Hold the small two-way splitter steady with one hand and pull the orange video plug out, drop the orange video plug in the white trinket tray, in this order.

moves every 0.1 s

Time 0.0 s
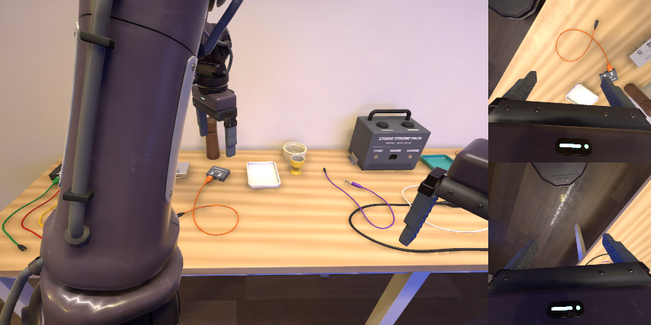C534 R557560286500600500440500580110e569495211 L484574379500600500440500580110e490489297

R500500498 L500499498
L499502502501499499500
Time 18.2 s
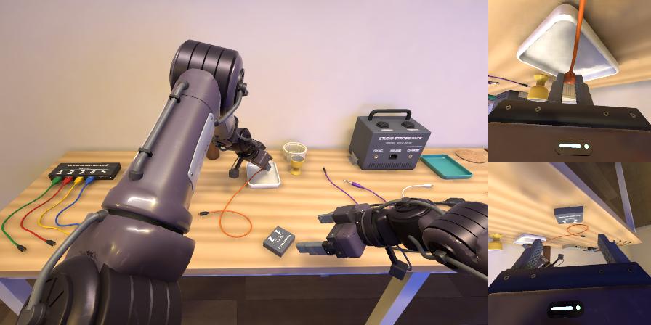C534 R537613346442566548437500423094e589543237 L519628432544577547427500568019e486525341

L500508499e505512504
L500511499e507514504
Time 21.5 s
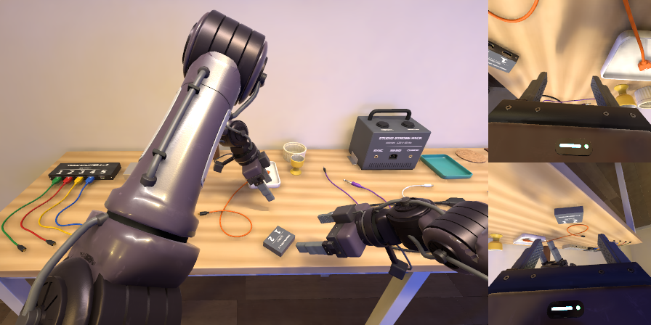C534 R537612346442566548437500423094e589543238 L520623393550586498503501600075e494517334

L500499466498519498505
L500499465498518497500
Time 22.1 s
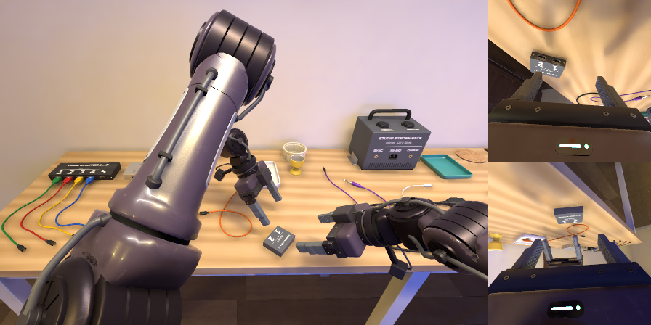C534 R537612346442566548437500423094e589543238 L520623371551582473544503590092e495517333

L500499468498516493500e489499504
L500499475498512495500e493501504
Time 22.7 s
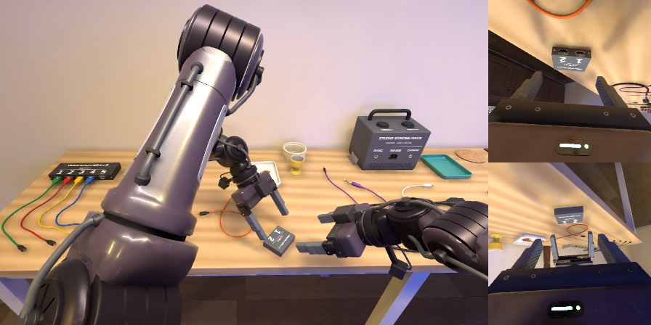C534 R537613346442566548437500423094e589543238 L520623360551576461562500579092e492516334

hold
hold
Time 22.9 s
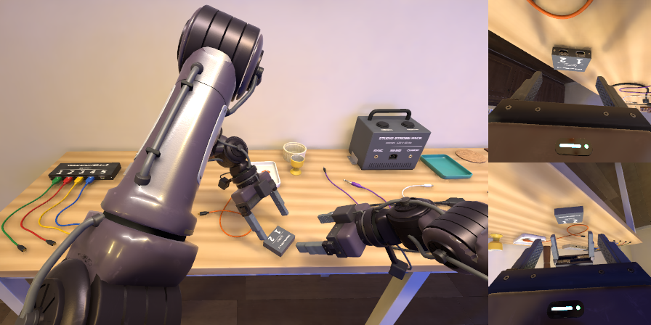C534 R537613346442566548437500423094e589543238 L520623360551576461562500579093e492516334

hold
hold
hold
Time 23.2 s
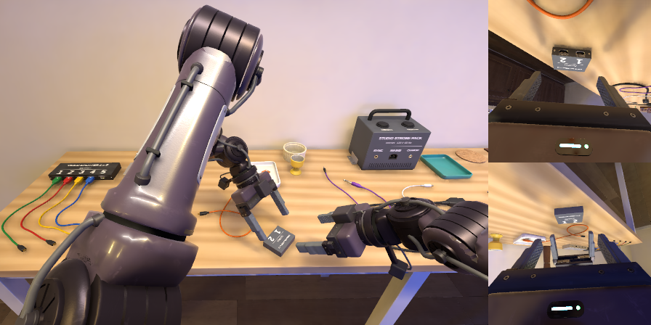C534 R537613346442566548437500423094e589543238 L520623360551576460561500579095e492516334

L500502498
L501506497500501500500
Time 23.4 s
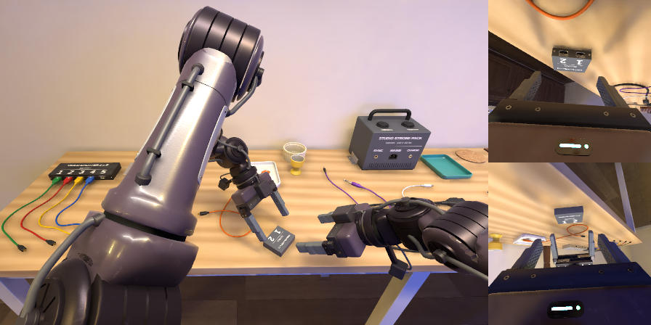C534 R537612346442566548437500423094e589543238 L520624359551576460562500579095e492516334

L503511496
L504515496
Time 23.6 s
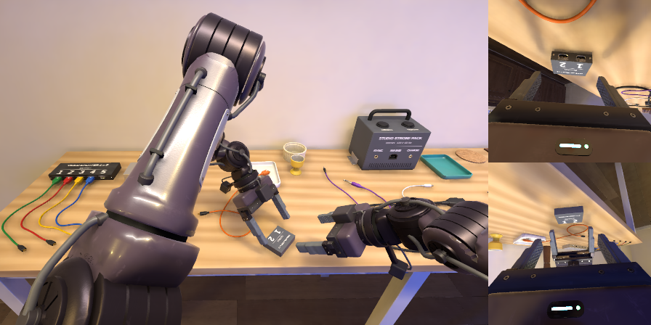C534 R537613346442566548437500423094e589543238 L521627359551576460562500578095e493518335

L504517496
L503516496500501501500
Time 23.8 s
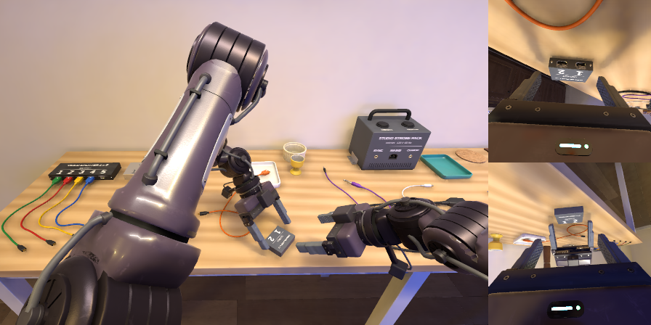C534 R537613346442566548437500423094e589543238 L522631358550576460562500578095e494520336

L502512496
L502508497
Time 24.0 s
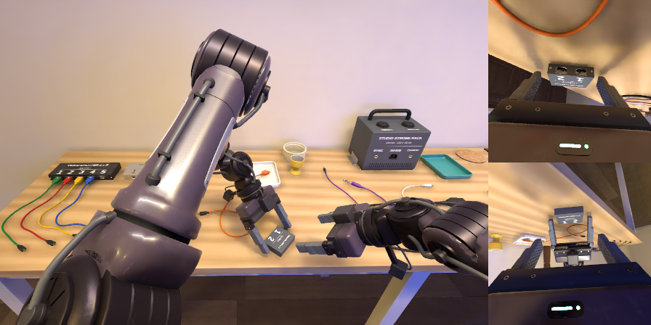C534 R537613346442566548437500423094e589543238 L522634358550577459563501578095e495523337

L501503498
hold
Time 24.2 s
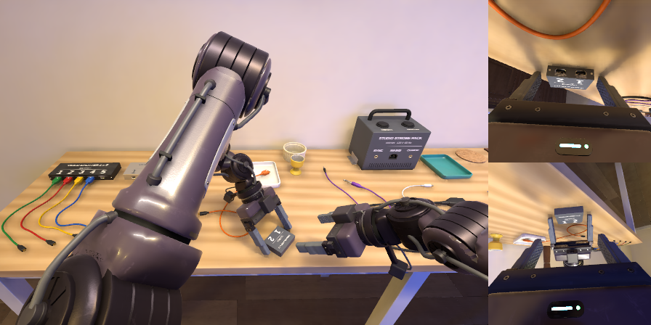C534 R537613346442566548437500423094e589543238 L522634358550577459563501578095e495523337

L499499498501500500460
L499499498500500500460
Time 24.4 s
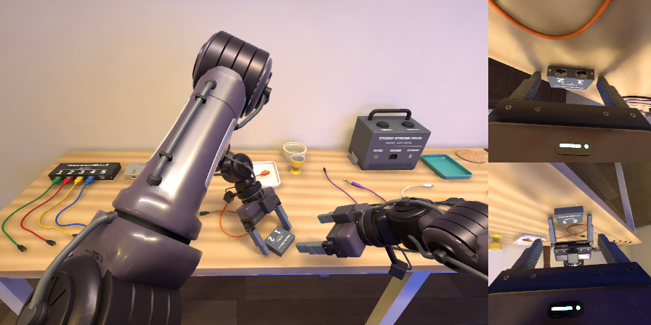C534 R537612346442566548437500423094e589543238 L522634358550577460563500578095e495523337

L500499499500500500460
L500499499500500500460
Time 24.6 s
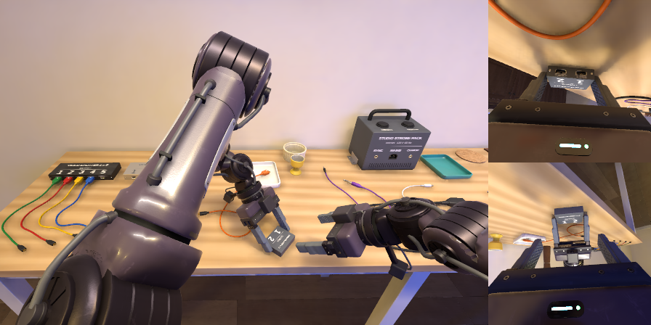C534 R537612346442566548437500423094e589543238 L522634358550577459563500578069e495523337

L500499499500500500460
L499499498500500500490
L499499498500500500490
